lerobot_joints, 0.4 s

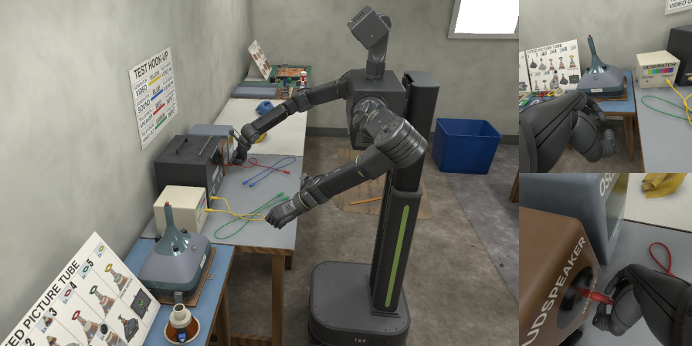R joints 61 35 -88 70 47 -54 159, 639 -217 42, 53 49 -69, 0 -82 -58, 9, tips 15 24 91, 15 54 92, 5 37 62, -8 34 55, -18 33 49. L joints 30 107 -77 135 -7 -27 140, 353 371 163, 23 -40 -88, -87 -50 0, 8, tips 15 -25 91, 15 -54 92, 5 -36 62, -9 -34 55, -18 -32 50. Torso joints 741. Base. Camera 255 1407 911, 13 -87 -48, -99 -14 -1
{"right_j1.pos": 61.2, "right_j2.pos": 35.0, "right_j3.pos": -88.2, "right_j4.pos": 69.7, "right_j5.pos": 47.4, "right_j6.pos": -54.0, "right_j7.pos": 159.1, "right_grip.pos": 11, "right_thumb_x.pos": 14.8, "right_thumb_y.pos": 24.2, "right_thumb_z.pos": 90.6, "right_index_x.pos": 14.8, "right_index_y.pos": 54.5, "right_index_z.pos": 91.7, "right_middle_x.pos": 5.3, "right_middle_y.pos": 36.9, "right_middle_z.pos": 62.0, "right_ring_x.pos": -8.2, "right_ring_y.pos": 34.0, "right_ring_z.pos": 55.4, "right_little_x.pos": -18.1, "right_little_y.pos": 33.1, "right_little_z.pos": 48.8, "left_j1.pos": 29.9, "left_j2.pos": 107.3, "left_j3.pos": -77.1, "left_j4.pos": 134.5, "left_j5.pos": -7.0, "left_j6.pos": -26.7, "left_j7.pos": 139.9, "left_grip.pos": 10, "left_thumb_x.pos": 14.9, "left_thumb_y.pos": -25.0, "left_thumb_z.pos": 90.6, "left_index_x.pos": 14.5, "left_index_y.pos": -54.4, "left_index_z.pos": 91.6, "left_middle_x.pos": 5.5, "left_middle_y.pos": -36.3, "left_middle_z.pos": 62.2, "left_ring_x.pos": -8.5, "left_ring_y.pos": -34.2, "left_ring_z.pos": 55.2, "left_little_x.pos": -18.2, "left_little_y.pos": -32.4, "left_little_z.pos": 50.2, "t1.pos": 740.8, "forward.pos": 0.0, "left.pos": 0.0, "turn_left.pos": 0.0}

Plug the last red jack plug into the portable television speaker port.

{"right_j1.pos": 61.7, "right_j2.pos": 37.9, "right_j3.pos": -88.2, "right_j4.pos": 73.6, "right_j5.pos": 47.7, "right_j6.pos": -54.8, "right_j7.pos": 158.1, "right_grip.pos": 11, "right_thumb_x.pos": 14.9, "right_thumb_y.pos": 24.3, "right_thumb_z.pos": 90.7, "right_index_x.pos": 14.4, "right_index_y.pos": 54.3, "right_index_z.pos": 91.5, "right_middle_x.pos": 5.3, "right_middle_y.pos": 36.7, "right_middle_z.pos": 62.0, "right_ring_x.pos": -8.2, "right_ring_y.pos": 34.0, "right_ring_z.pos": 55.6, "right_little_x.pos": -17.4, "right_little_y.pos": 33.1, "right_little_z.pos": 49.8, "left_j1.pos": 29.9, "left_j2.pos": 107.3, "left_j3.pos": -77.1, "left_j4.pos": 134.6, "left_j5.pos": -7.0, "left_j6.pos": -26.7, "left_j7.pos": 139.9, "left_grip.pos": 10, "left_thumb_x.pos": 14.8, "left_thumb_y.pos": -25.0, "left_thumb_z.pos": 90.6, "left_index_x.pos": 14.5, "left_index_y.pos": -54.2, "left_index_z.pos": 91.5, "left_middle_x.pos": 5.5, "left_middle_y.pos": -36.4, "left_middle_z.pos": 62.4, "left_ring_x.pos": -8.5, "left_ring_y.pos": -34.2, "left_ring_z.pos": 55.2, "left_little_x.pos": -18.0, "left_little_y.pos": -32.4, "left_little_z.pos": 50.3, "t1.pos": 740.8, "forward.pos": 0.0, "left.pos": 0.0, "turn_left.pos": 0.0}
